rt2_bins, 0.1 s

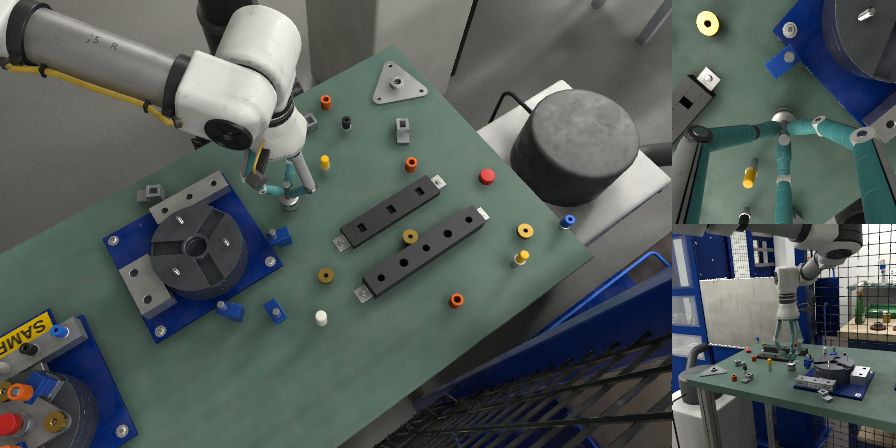R 560 -109 67, 0 0 -100, -94 -34 0, 7, tips 0 -10 199, 9 5 199, -9 5 199. Base. Camera 918 -209 742, -36 19 -91, 48 88 -1

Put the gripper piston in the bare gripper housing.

0 129 119 137 128 128 128 255 128 128 128 128 128 128 129 128 128 128 128 128
